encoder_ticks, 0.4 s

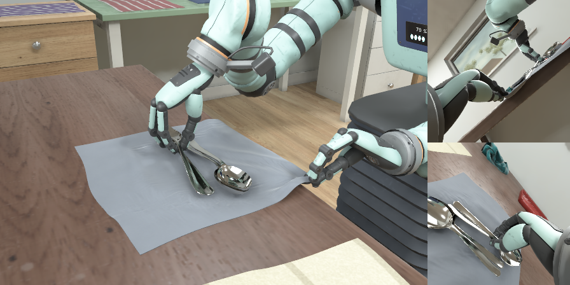R joints 67 13 -25 96 57 -132 92, 614 -43 23, 0 0 -100, 100 -7 0, 2, tips 13 32 104, 18 46 104, 3 47 105. L joints 53 48 -79 134 -15 -116 130, 481 102 8, 85 -5 -52, -53 0 -85, 0, tips 7 -42 103, 20 -41 105, 3 -54 104. Torso joints 121. Base. Camera 820 452 290, -42 -79 -44, -88 47 1
2805,2201,1769,3139,2694,547,3100,2,13,32,104,18,46,104,3,47,105,2651,2591,1147,3573,1873,725,3532,0,7,-42,103,20,-41,105,3,-54,104,121,0,0,2048

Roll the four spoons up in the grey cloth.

2809,2196,1777,3142,2702,531,3105,0,13,38,102,18,44,104,3,43,103,2651,2592,1146,3573,1873,725,3532,0,15,-55,99,16,-29,100,4,-52,104,121,0,0,2048
